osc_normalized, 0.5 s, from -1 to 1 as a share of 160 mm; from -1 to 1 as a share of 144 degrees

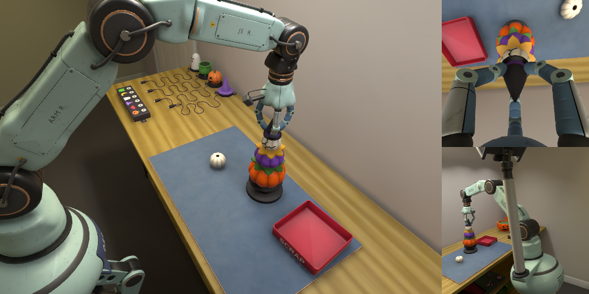R 585 -77 275, 0 0 -100, 59 81 0, 30, tips 0 -23 146, 20 11 147, -21 11 146. Base. Camera 147 -529 746, 38 65 -66, 86 -51 -1

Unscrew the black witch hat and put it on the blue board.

[0.000, -0.001, 0.001, 0.000, 0.002, 0.415, 0.78, 0.000, 0.000, 0.000, 0.000, 0.000, 0.000, 0.000, 0.000, 0.000, 0.000, 0.000, 0.000]
